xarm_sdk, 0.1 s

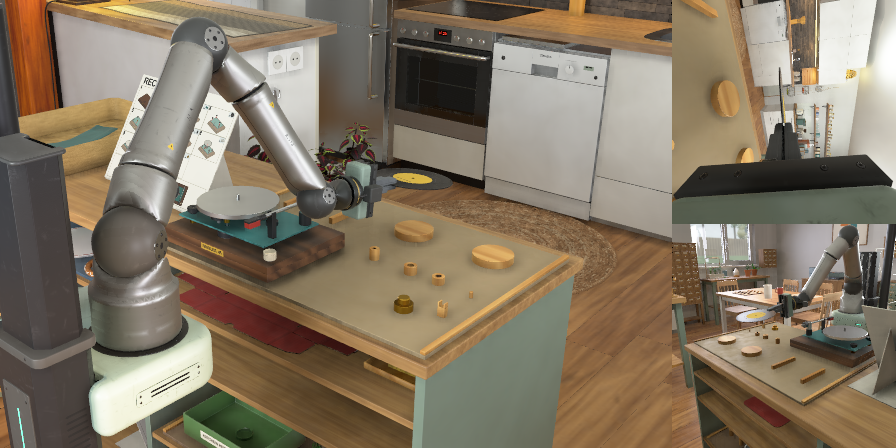R 677 -29 175, 99 -3 -11, 11 0 99, 1. Base. Camera -681 -1052 784, 70 60 -38, 66 -75 1
arm.set_servo_cartesian([676.5, -29.3, 174.8, 96.5, 0.1, 88.2])
arm.set_gripper_position(10)
base.move(0.0, 0.0, 0.0)

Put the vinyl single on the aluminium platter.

arm.set_servo_cartesian([654.9, 14.9, 187.1, 94.3, 0.1, 85.6])
arm.set_gripper_position(1)
base.move(0.0, 0.2, 0.0)
